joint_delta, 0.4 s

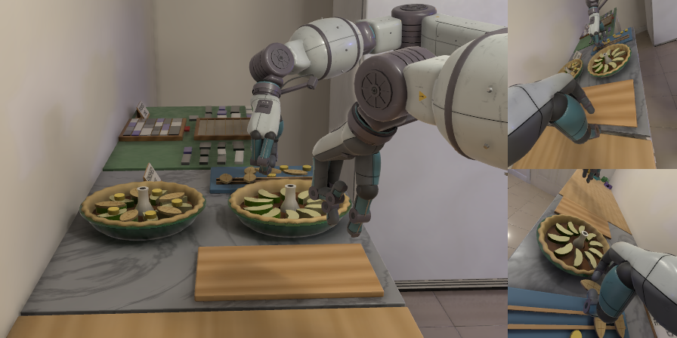R joints 140 68 -111 102 120 -55 -49, 708 -327 57, 0 -1 -100, 33 94 -1, 9, tips 25 36 133, 27 76 135, 9 55 83. L joints 146 65 -104 121 104 -52 -7, 637 180 146, 0 0 -100, -49 87 0, 14, tips 21 -34 153, 23 -83 155, 8 -54 93. Torso joints 292. Camera 825 1078 513, -6 -95 -30, -100 6 0

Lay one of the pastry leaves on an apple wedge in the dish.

R486448523568554436377491t500503499i500497499m500500500 L500500500500500500500501t500500500i500500500m500500500
